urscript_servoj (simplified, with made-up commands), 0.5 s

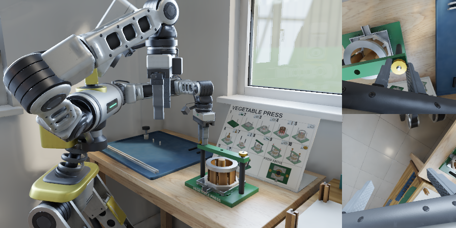R joints 148 61 -108 104 -55 115 -134, 330 -301 404, 0 0 -100, 0 100 0, 110. L joints 93 42 -86 107 -86 94 -93, 424 156 178, 0 0 -100, -39 92 0, 30. Torso joints 346. Base. Camera 421 -933 535, -11 97 -22, 99 11 -2
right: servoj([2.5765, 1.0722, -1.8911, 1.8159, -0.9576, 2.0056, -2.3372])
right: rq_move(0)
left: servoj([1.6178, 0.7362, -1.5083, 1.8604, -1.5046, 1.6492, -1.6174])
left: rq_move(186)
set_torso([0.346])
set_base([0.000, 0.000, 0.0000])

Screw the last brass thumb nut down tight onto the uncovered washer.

right: servoj([2.5770, 1.0715, -1.8906, 1.8142, -0.9570, 2.0069, -2.3375])
left: servoj([1.6064, 0.7306, -1.4926, 1.8581, -1.5132, 1.6661, -2.7252])
left: rq_move(255)
